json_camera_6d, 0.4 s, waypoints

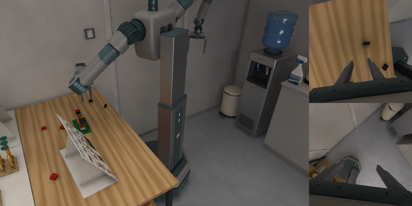R 364 -453 2049, 0 85 53, 96 14 -22, 128. L -537 -38 1852, 1 85 53, 88 -26 40, 54. Base. Camera 1030, 0 -85 -53
{"right": {"position": [0.364, -0.453, 2.049], "rotation": [0.263, -0.512, 0.818, 0.965, 0.140, -0.222], "gripper": 0.128}, "left": {"position": [-0.537, -0.038, 1.852], "rotation": [-0.480, -0.457, 0.749, 0.877, -0.261, 0.403], "gripper": 0.054}, "base": [0.000, 0.000, 0.000]}

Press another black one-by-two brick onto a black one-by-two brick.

{"right": {"position": [0.364, -0.453, 2.050], "rotation": [0.263, -0.512, 0.817, 0.965, 0.141, -0.222], "gripper": 0.128}, "left": {"position": [-0.533, -0.047, 1.939], "rotation": [-0.481, -0.462, 0.746, 0.877, -0.259, 0.405], "gripper": 0.054}, "base": [0.000, 0.000, 0.000]}
